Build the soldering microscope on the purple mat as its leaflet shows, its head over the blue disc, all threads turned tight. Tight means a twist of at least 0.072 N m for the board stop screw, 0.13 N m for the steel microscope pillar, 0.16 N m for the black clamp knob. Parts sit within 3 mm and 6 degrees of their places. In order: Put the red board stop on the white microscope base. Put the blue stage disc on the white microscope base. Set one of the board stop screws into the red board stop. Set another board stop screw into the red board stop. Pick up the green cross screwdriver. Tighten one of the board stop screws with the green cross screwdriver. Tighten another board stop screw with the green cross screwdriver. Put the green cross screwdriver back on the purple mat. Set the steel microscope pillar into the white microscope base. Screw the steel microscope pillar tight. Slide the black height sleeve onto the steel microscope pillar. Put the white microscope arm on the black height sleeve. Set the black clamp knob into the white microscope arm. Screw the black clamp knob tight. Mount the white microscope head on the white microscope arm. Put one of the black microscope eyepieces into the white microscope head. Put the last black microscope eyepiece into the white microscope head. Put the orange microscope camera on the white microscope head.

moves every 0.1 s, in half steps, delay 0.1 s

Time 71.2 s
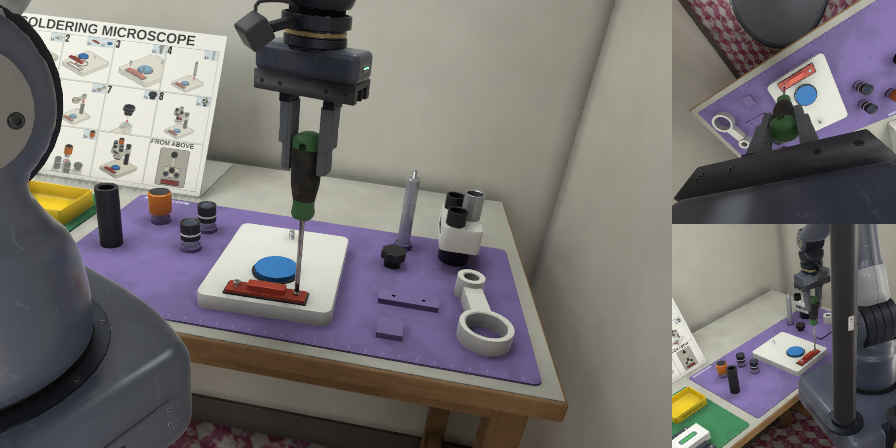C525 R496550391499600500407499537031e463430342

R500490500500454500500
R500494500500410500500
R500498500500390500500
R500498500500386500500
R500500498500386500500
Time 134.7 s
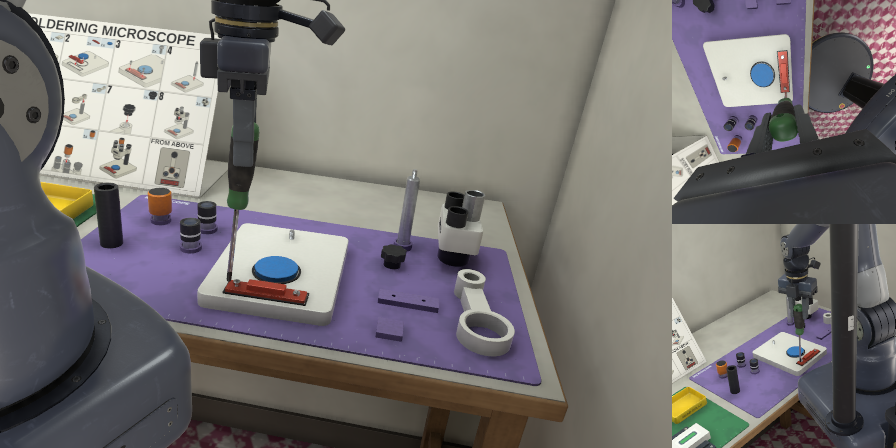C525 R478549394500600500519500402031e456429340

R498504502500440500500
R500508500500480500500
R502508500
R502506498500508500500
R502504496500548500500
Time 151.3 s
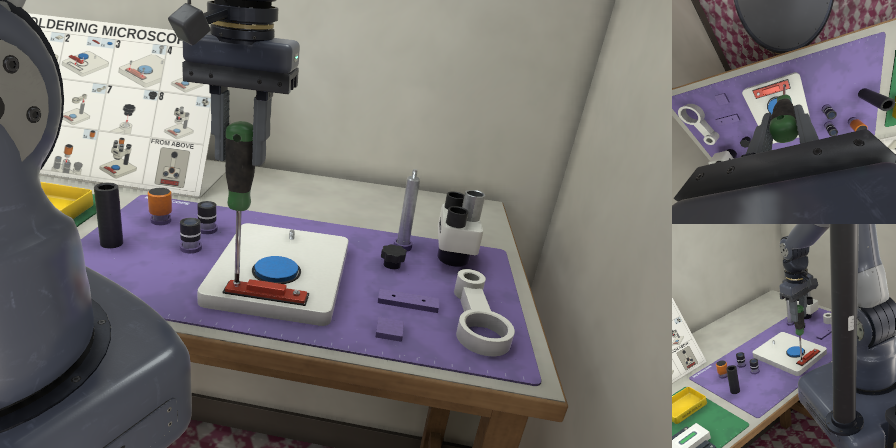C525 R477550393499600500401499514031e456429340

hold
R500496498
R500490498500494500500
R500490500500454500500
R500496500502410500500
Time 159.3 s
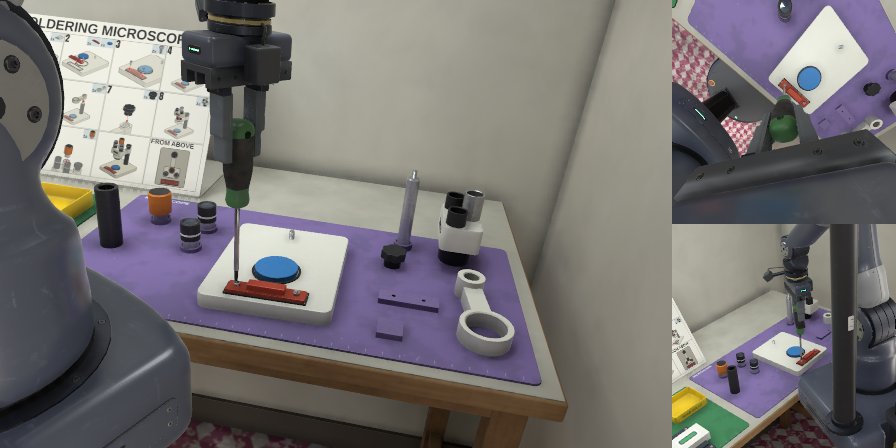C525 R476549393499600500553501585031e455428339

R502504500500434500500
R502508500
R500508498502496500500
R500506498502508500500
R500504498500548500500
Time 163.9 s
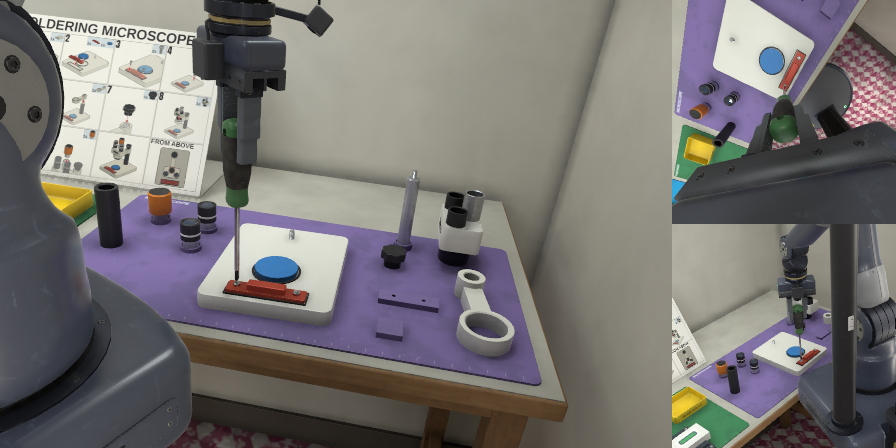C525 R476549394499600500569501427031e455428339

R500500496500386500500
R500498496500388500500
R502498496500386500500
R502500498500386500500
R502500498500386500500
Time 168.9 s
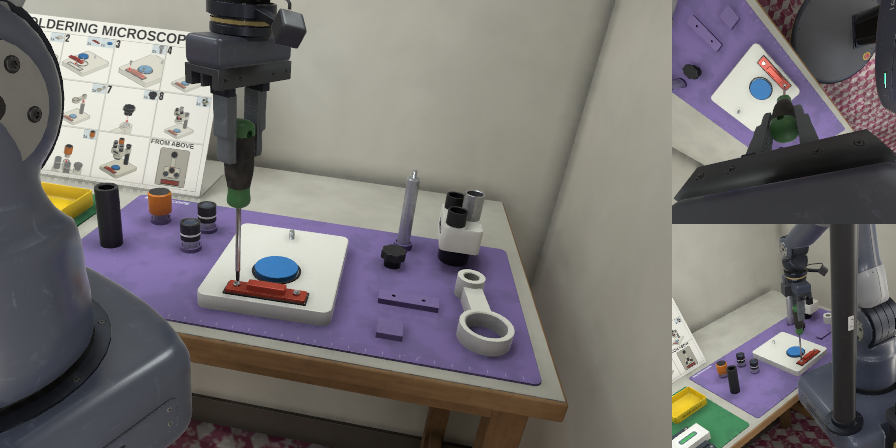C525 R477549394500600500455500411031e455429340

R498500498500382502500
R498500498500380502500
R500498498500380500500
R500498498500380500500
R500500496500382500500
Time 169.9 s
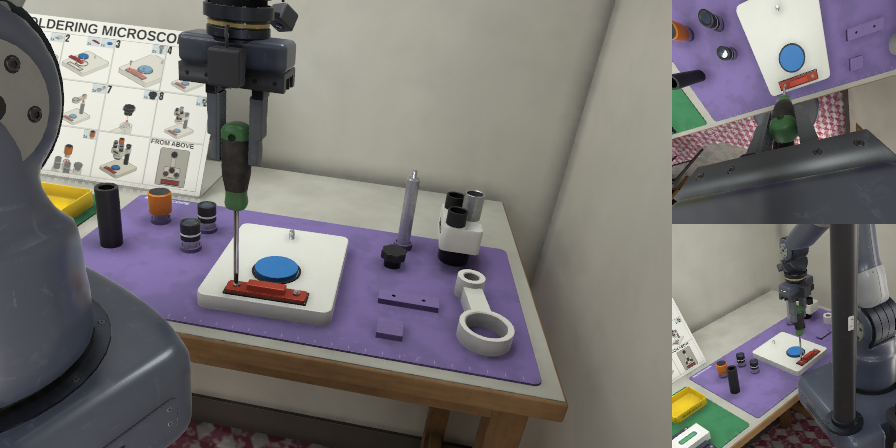C525 R476550393499600500599500485031e456429340

R500504500500544500500
R500504500500580500500
R500504500500598500500
R502504500500604502500
R502504500500606502500
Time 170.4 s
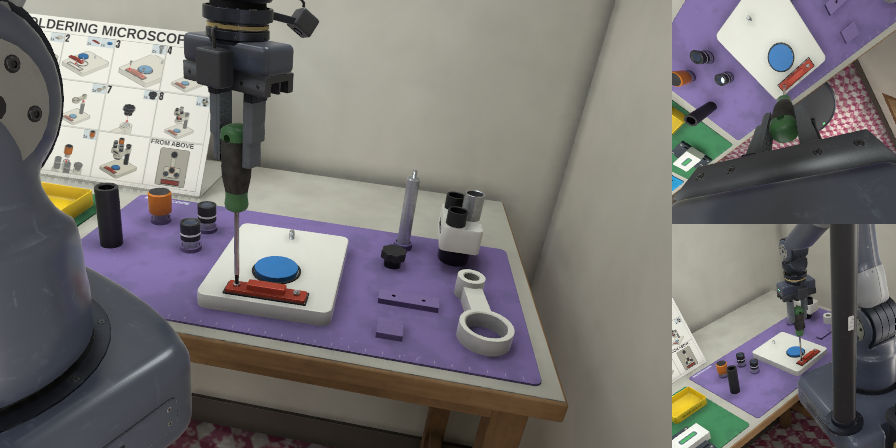C525 R476550393500600500580500440031e456429341

R502504500500608500500
R502504500500608500500
R502504500502598500500
R502504500502566500500
R500504498500530500500
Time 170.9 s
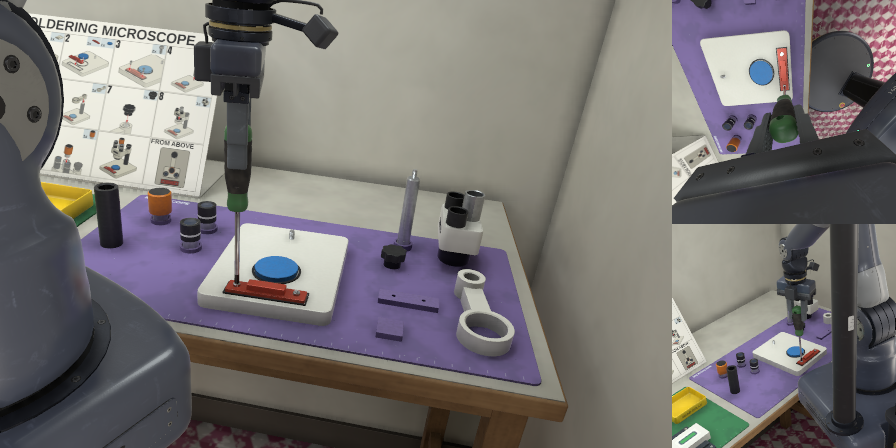C525 R477550394500600500501500400031e456429341

hold
hold
R504478504500496502500
R508458514500480502500
R518462532500448500500
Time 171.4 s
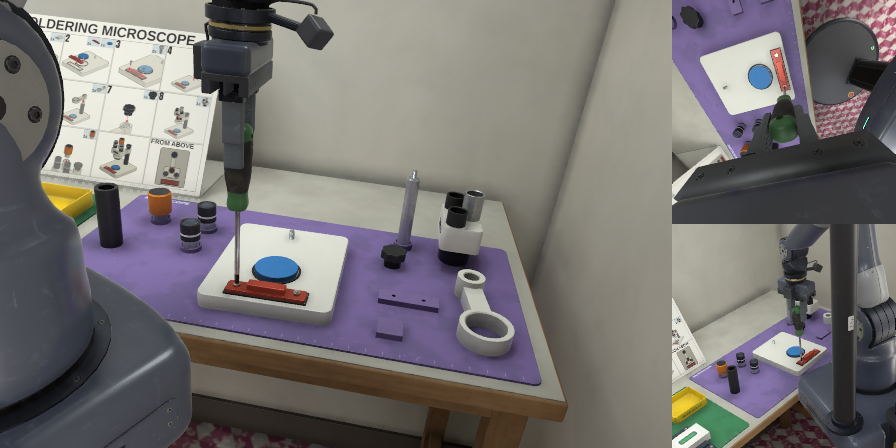C525 R477549394499600500491500400031e456429340

R531484550500420500500
R535498560500406500500
R535504560500402500500
R533506558502404500500
R533506558502404500500
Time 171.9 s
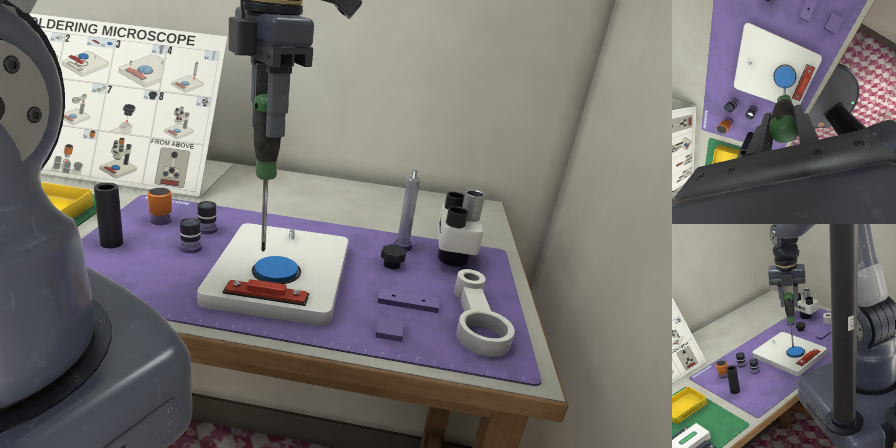C525 R484545407499600500559500419031e459431348

R533504558500404500500
R533504558500404500500
R533506558502404500500
R533506556502404500500
R535506556502404500500
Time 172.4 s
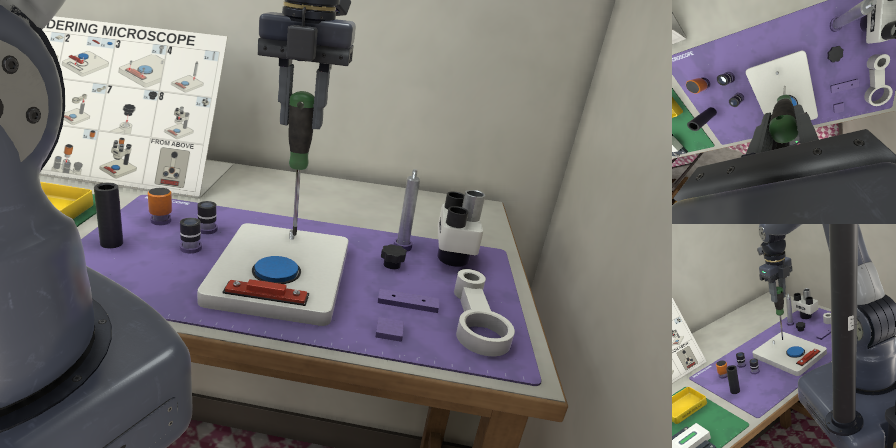C525 R493547424499600500600501497031e466438361

R535504558502404498500
R533504556502406498500
R531504556500406500500
R533508558500402500500
R531512554502408500500
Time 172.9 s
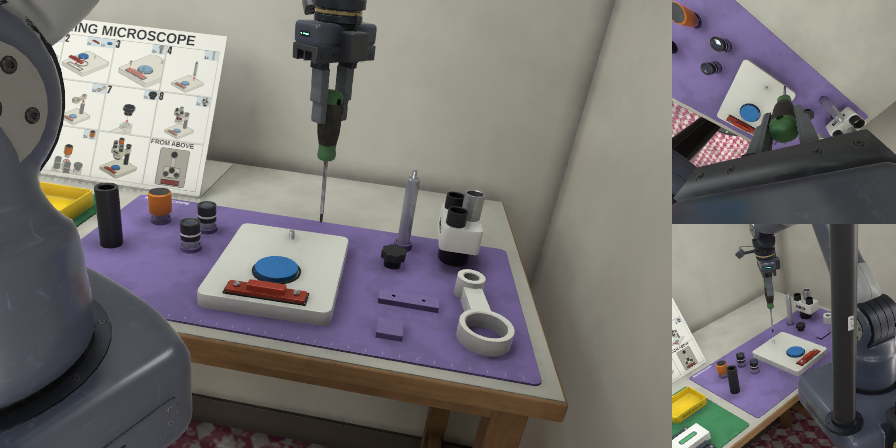C525 R502548440499600500564501577031e472447373

R522524540502432500500
R514534522500460500500
R506532508502480498500
R502526500
R498512498500500500500
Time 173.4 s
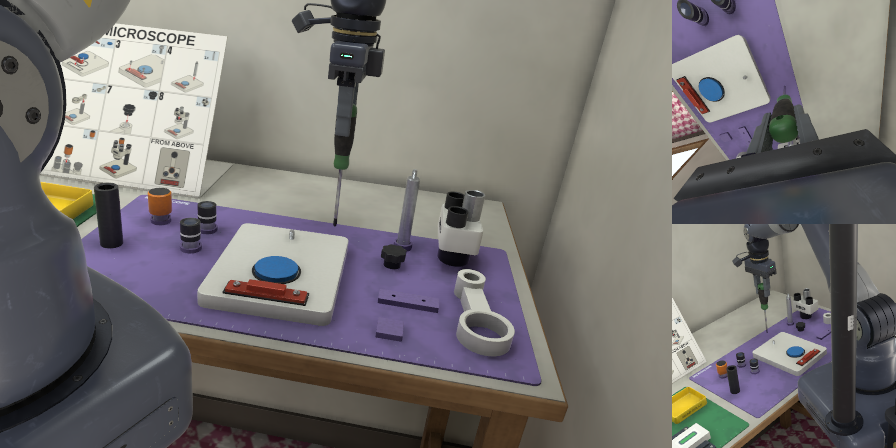C525 R507556450499600500515500599031e476457382

hold
hold
R500498496
R496500498502500500507
R472500504
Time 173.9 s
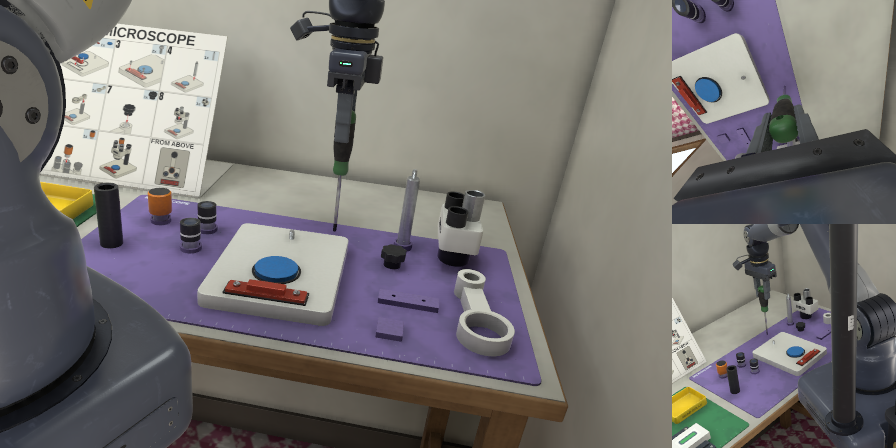C525 R507557450500600500515500599031e476457382

R444504511
R426512511500500502500
R420520513
R420528513
R422538511
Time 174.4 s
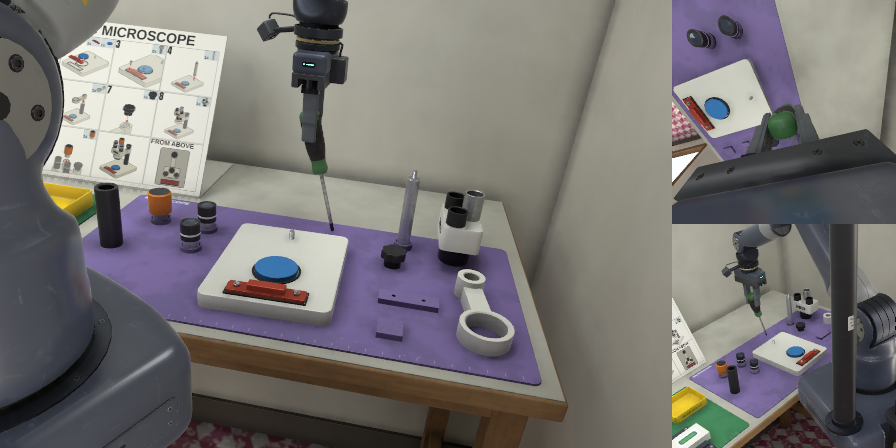C525 R492560452500600500515500599032e470456384

R428546509
R432554509
R440562509
R446568507
R454572505
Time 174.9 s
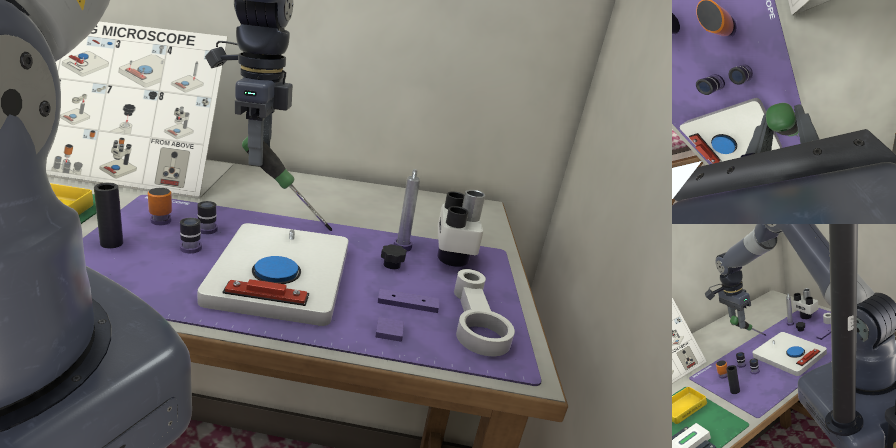C525 R473573455500600500515500599032e461461390

R464572504
R472568502
R482556502
R490546500
R492538500
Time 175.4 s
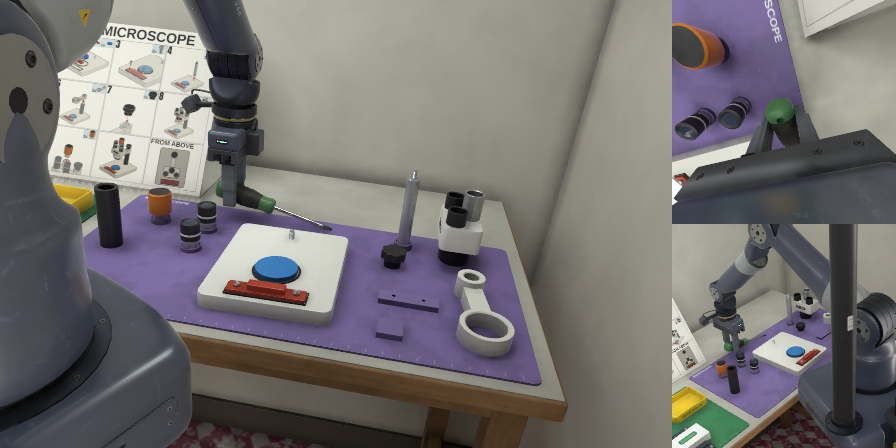C525 R464592457500600500515500599032e457472398

R496522498
hold
hold
hold
hold
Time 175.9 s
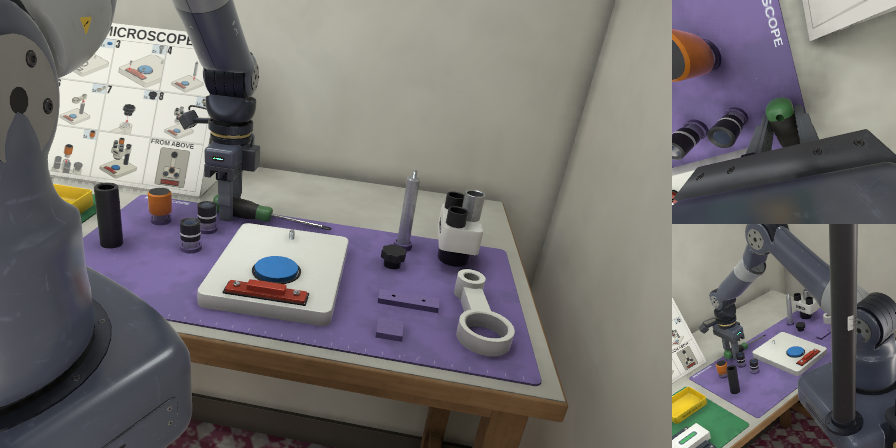C525 R462597457499600500515500599032e457475400

hold
R502498496
hold
hold
hold
R500496498500500500514
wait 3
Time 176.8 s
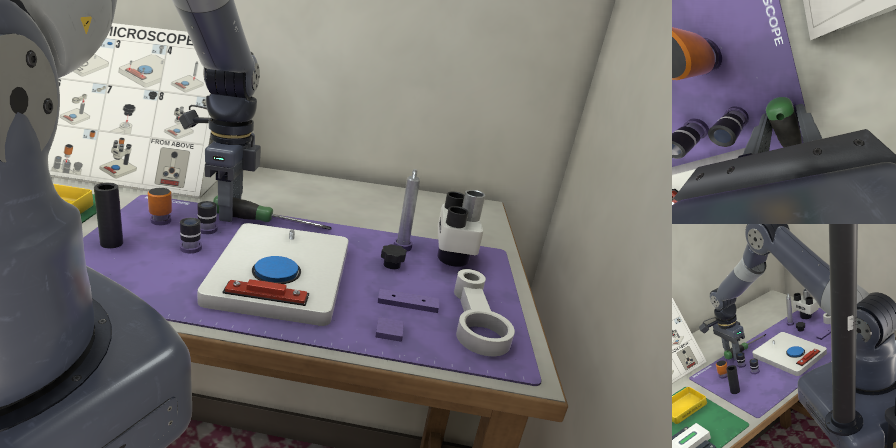C525 R463597457499600500515500599041e457475400

hold
hold
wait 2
R500470498
R504442496500498500494
R520426494502494500500
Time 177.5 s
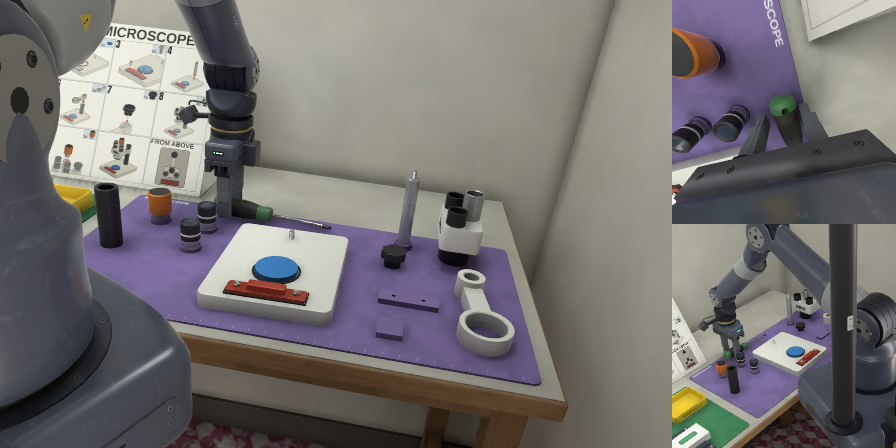C525 R463593457499600500515500599046e457474400

R542428488500490500500
R574438479500482500500
R604450475500476500500
R616456473500472500500
R616456473500470500500
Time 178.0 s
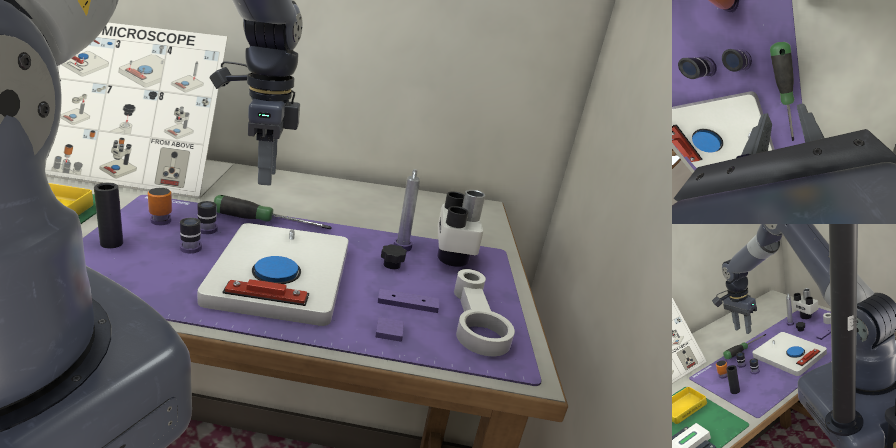C525 R481577453499600500500500600040e464463391

R618456471500470500500
R618458471500472498500
R616456471500472498500
R612456473498472500500
R610460473500472500500
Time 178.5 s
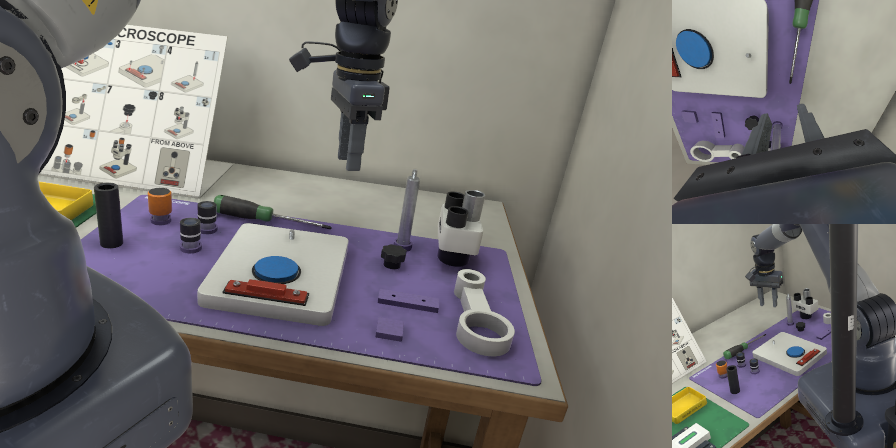C525 R513565446499600500472499596040e479460383

R606466473500472498500
R580490479500480498500
R554512487500486500500
R524514494
hold
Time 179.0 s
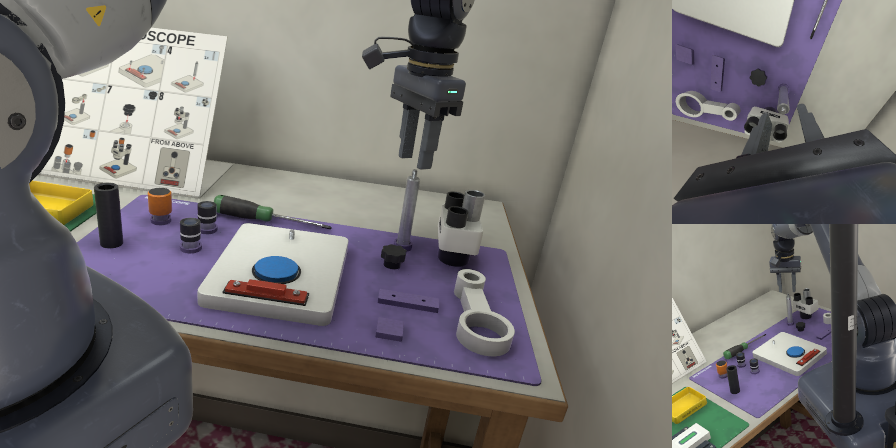C525 R535562442499600500454499589040e491464380

R498498498
hold
R500498498
hold
R498498498
hold
R498498500
hold
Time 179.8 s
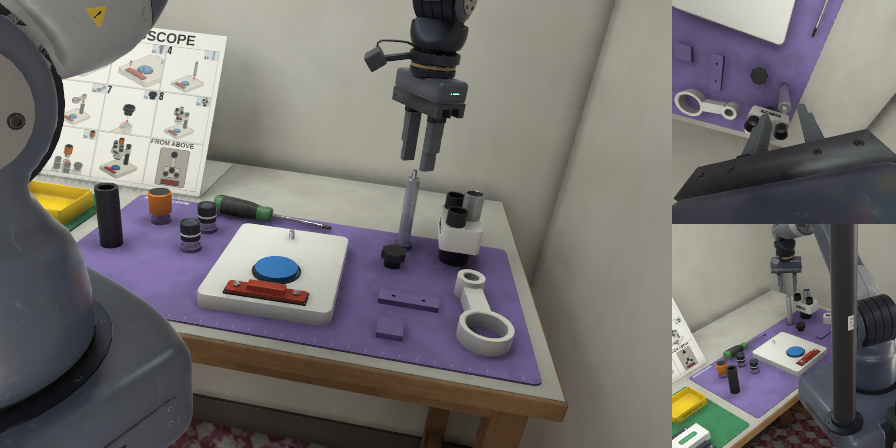C525 R535562441499600500454499589040e491464380

hold
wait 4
R500520498
R500542498
R500558498
R498560500
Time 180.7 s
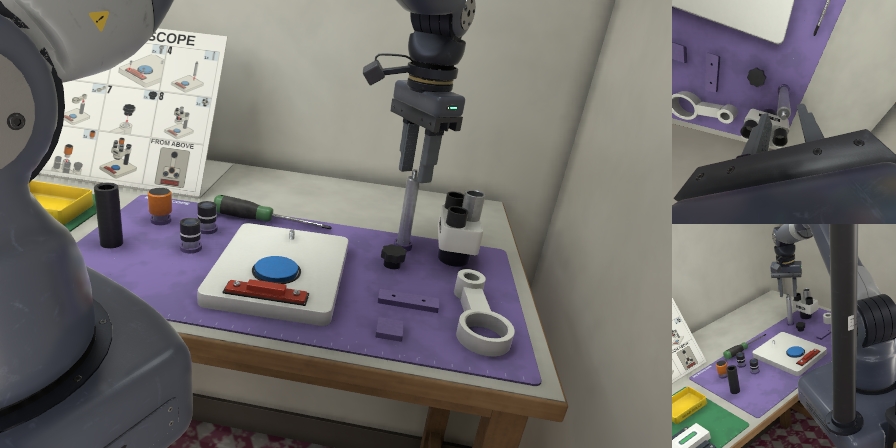C525 R535569442499600500454499589040e492467381

R498550500
R500534498
R500518498
R500504498
hold
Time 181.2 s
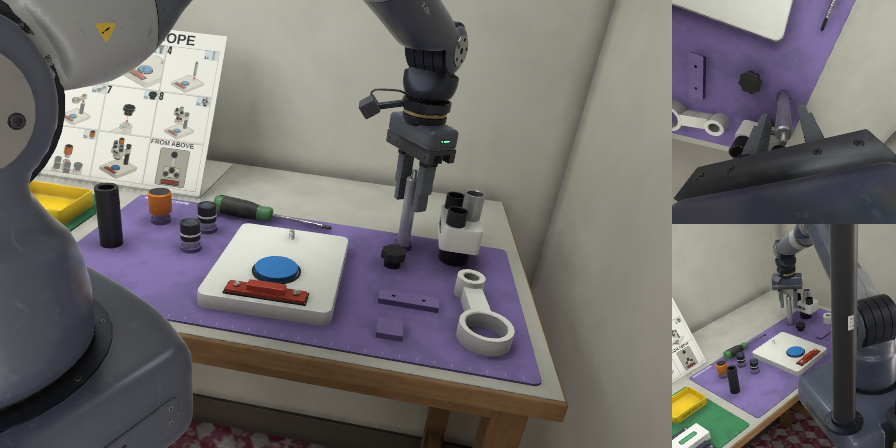C525 R535579442499600500454499589040e494473384

R500498498500500500470
hold
hold
hold
hold
hold
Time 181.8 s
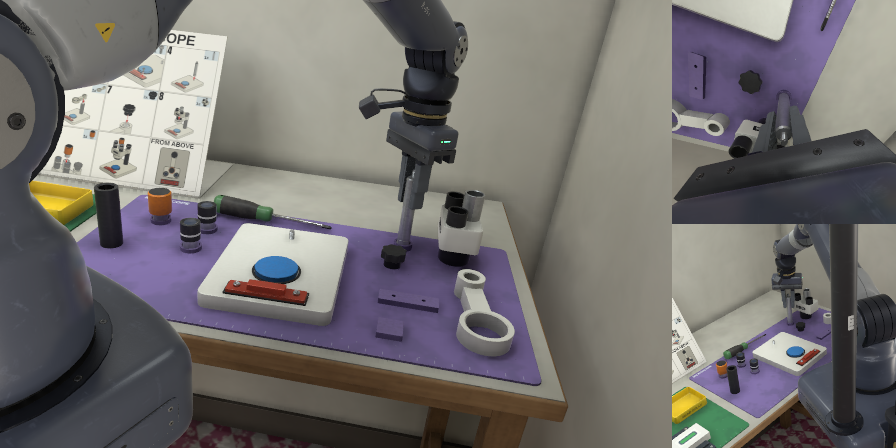C525 R535579442499600500454500589020e494473384

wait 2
R498474498500494500500
R492450496500488500500
R466444490500482498500
R438452481500476500500
R414466473500472500500
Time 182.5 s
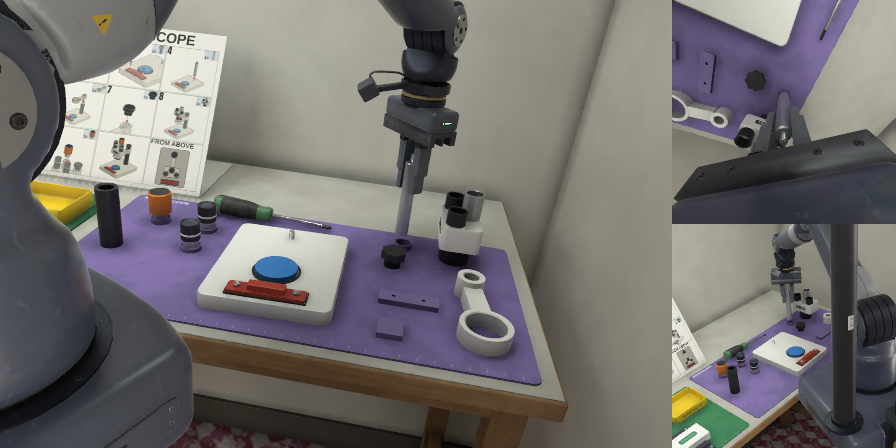C525 R531571441500600500447500585020e491467382

R400478469500472500500
R390482467500472500500
R392482469500472502500
R396486469500474502500
R404494471500476500500
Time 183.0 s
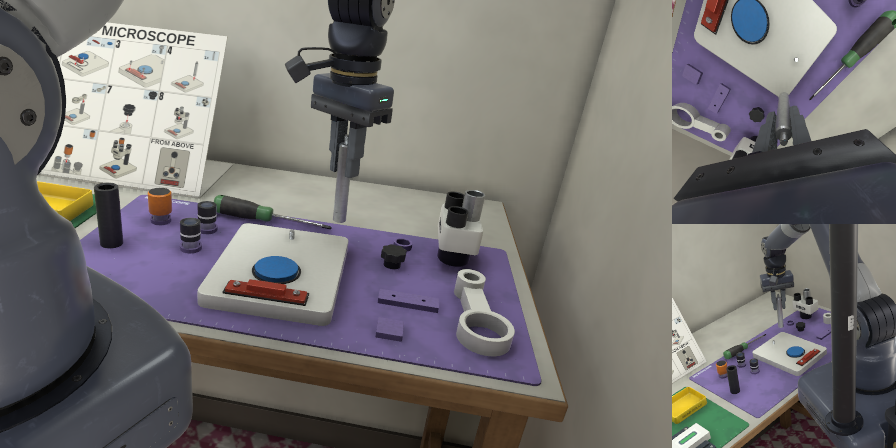C525 R505565433500600500427500568020e476451375

R430508477500482500500
R458520484500488502500
R482518492500494502500
hold
hold
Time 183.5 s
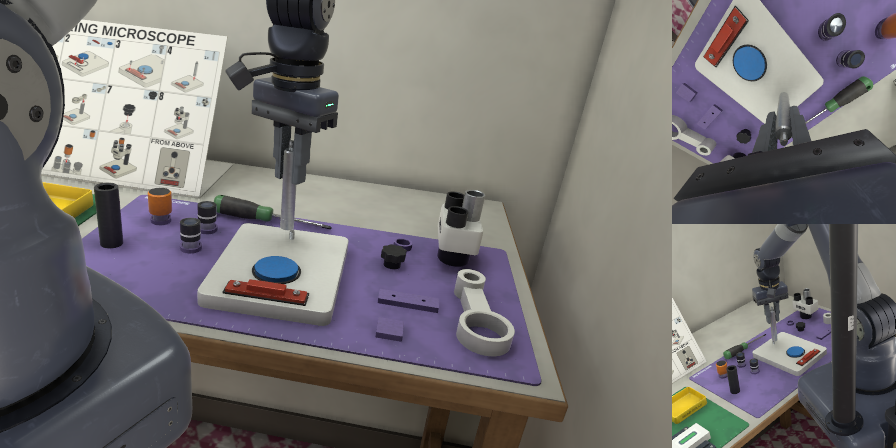C525 R489568428499600500418499557020e469447374

hold
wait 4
R508500510
R514504518
R512510512
R504514504
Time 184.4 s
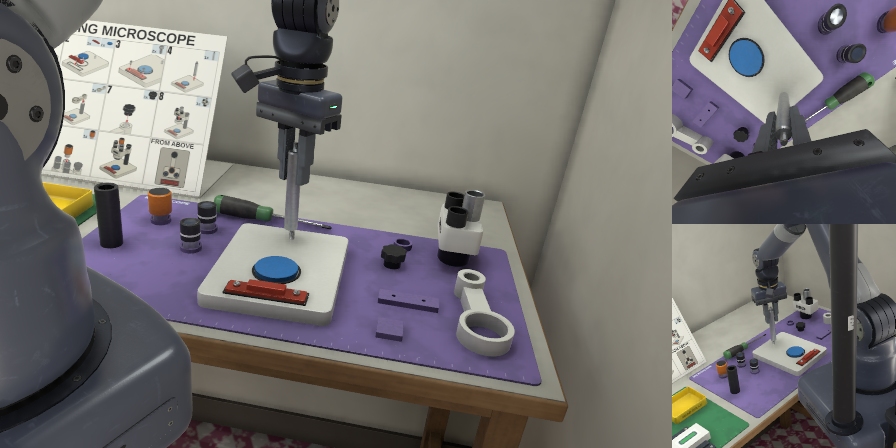C525 R490569431499600500418499557020e470449376

R500516498
R498514498
R500508498
hold
hold
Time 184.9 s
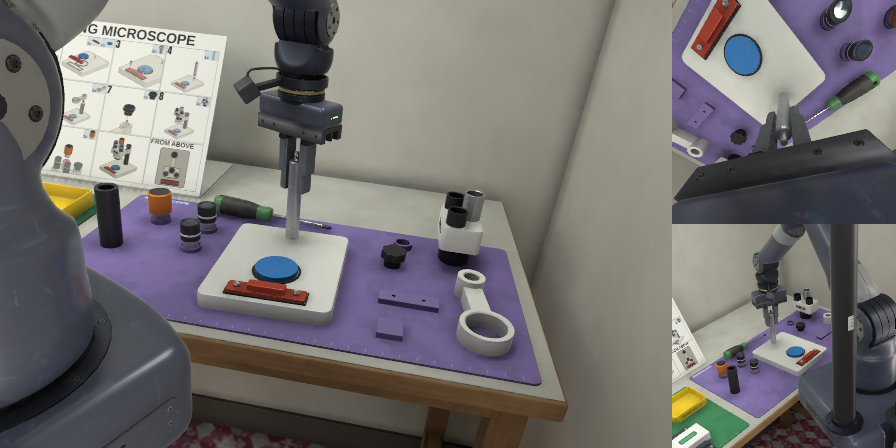C525 R491572431499600500418499557020e471451378

R500500498500550500500
R500500498500600500500
R498498498500618500500
R498498498500620500500
R498498498500620500500
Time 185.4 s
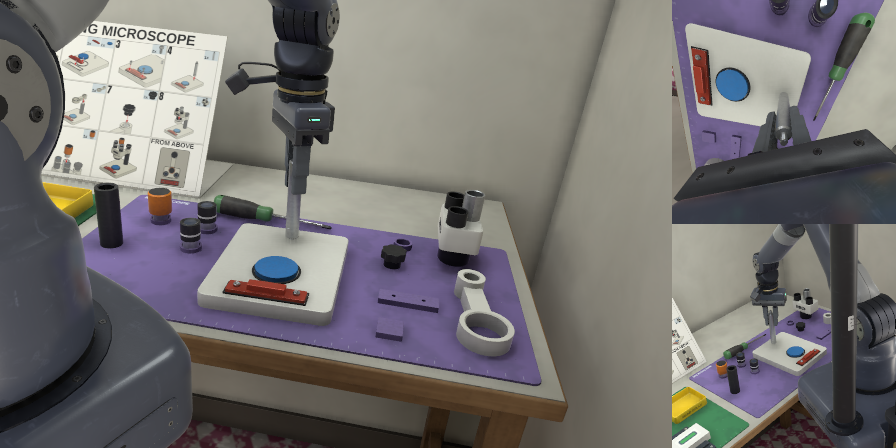C525 R491572431499600500474500596020e471451378

R498498500500618500500
R498498500500618500500
R498498500500618500500
R498498500500620500500
R500498502500620500500
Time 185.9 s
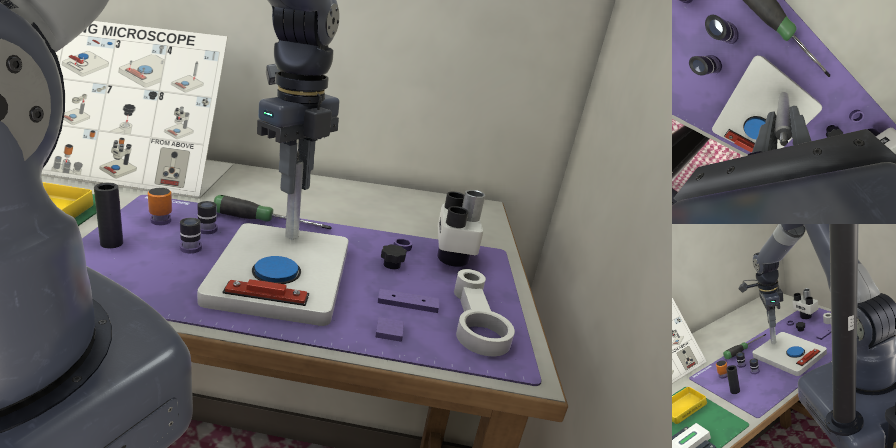C525 R491573431500600500575500566020e471451378

R500498502500618500500
R500498502500618500500
R500498502500618500500
R500498502500620500500
R502498502500622500500
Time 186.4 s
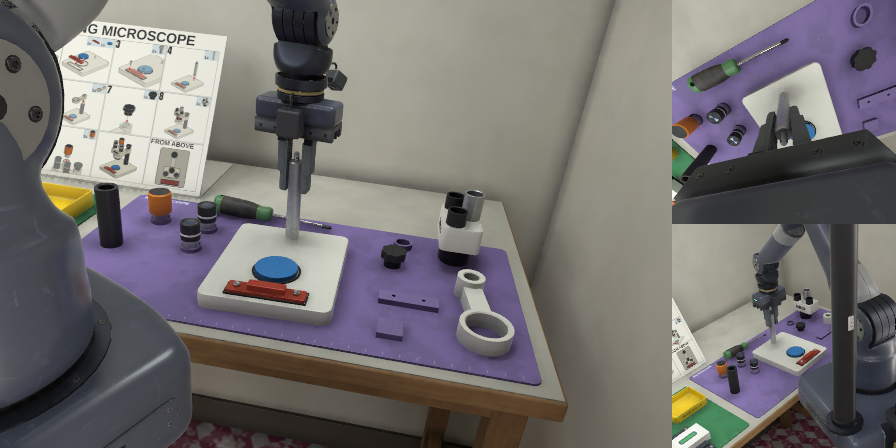C525 R491573431500600500592500462020e471451378

R502498502500620500500
R502498502500618500500
R502498500500618500500
R502498500500620500500
R502498500500620500500
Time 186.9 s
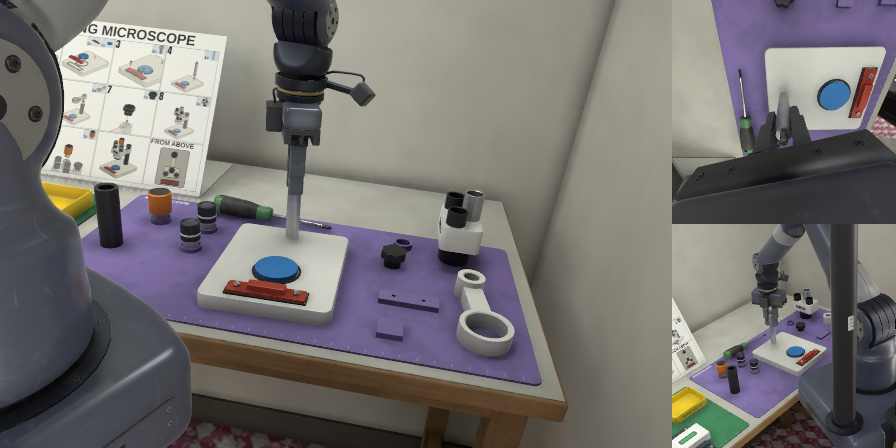C525 R490573431499600500505500400020e471451378

R502498500500618500500
R502498498500620500500
R502498498500620500500
R502498498500620500500
R502498498500620500500
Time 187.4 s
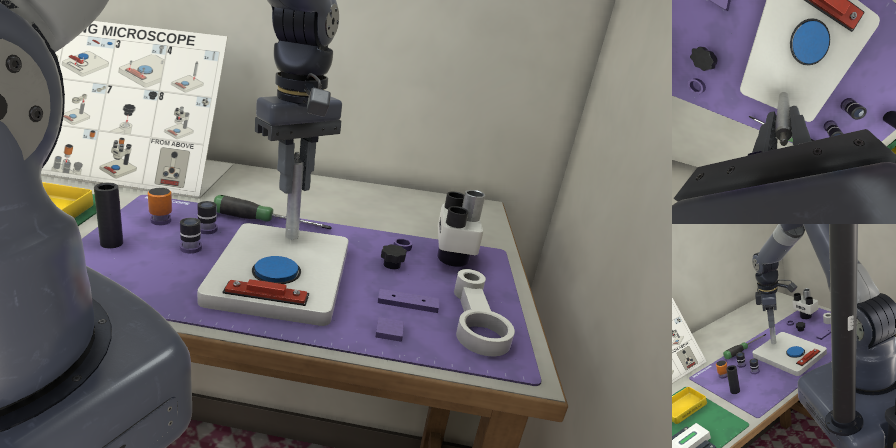C525 R491573431499600500412499452020e471451378

R500498498500610500500
R500498498500570500500
hold
R500498498500504500500
hold
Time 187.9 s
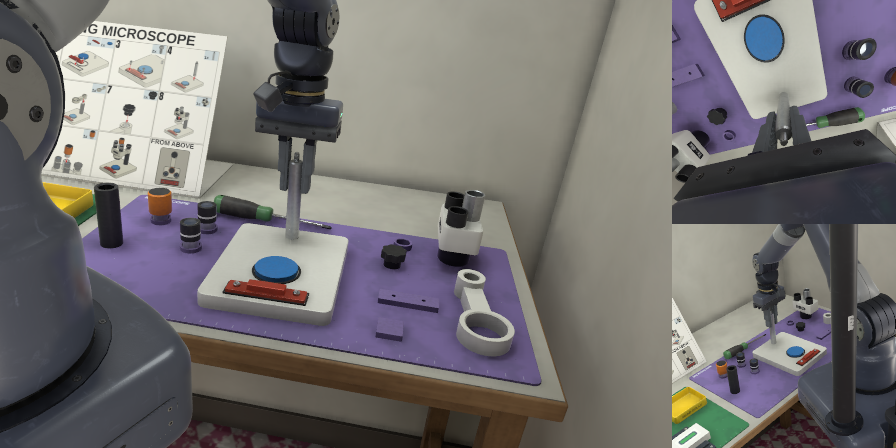C525 R491573431499600500401499515020e471451378

hold
R500500498500500500510
R500500498500500500508
hold
hold
R500498498500492500500
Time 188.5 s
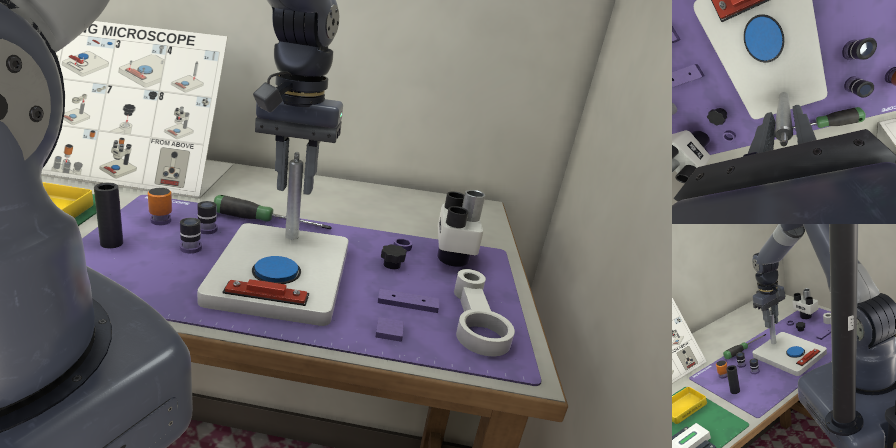C525 R491573431499600500401499515028e471451378

R500498498500450500500
R500498498500404500500
R500500498500384500500
R500500498502380500500
R500498498502382500500
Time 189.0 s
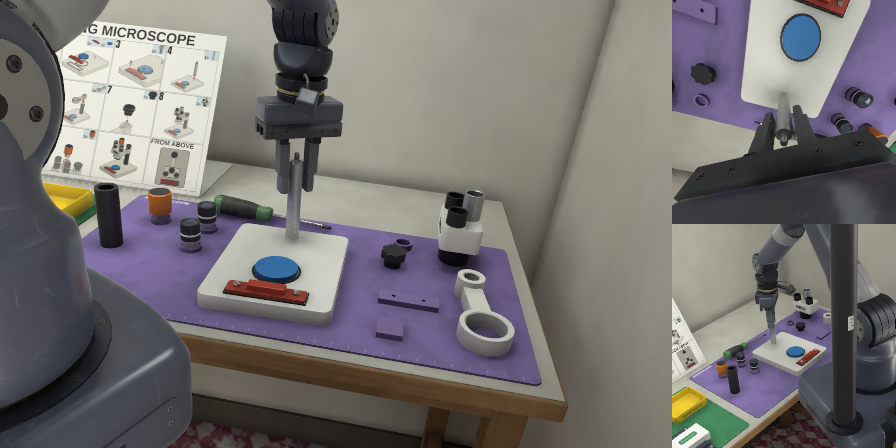C525 R491573431500600500415500448028e471451378

R500498498500380500500
R500498498500380500500
R500498498500380500500
R500498498500382500500
R500500498500378500500
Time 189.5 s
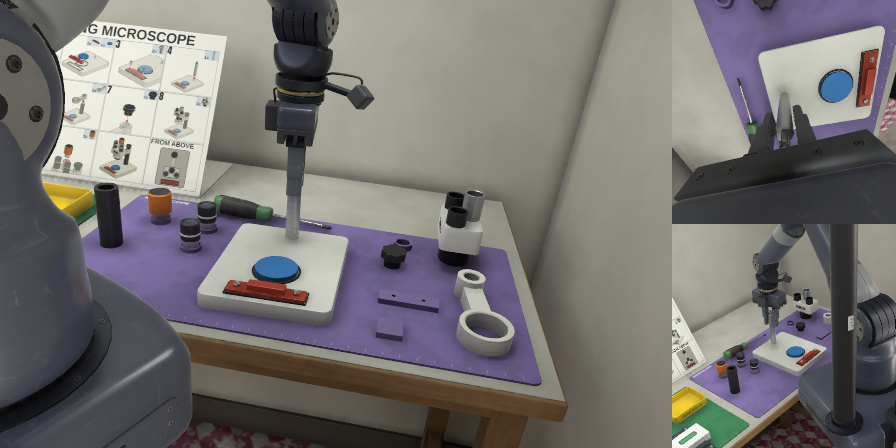C525 R491573431500600500509500400028e471451378

R500500498500378500500
R500498498500382500500
R500498498500382500500
R500498498500382500500
R502498498500382500500
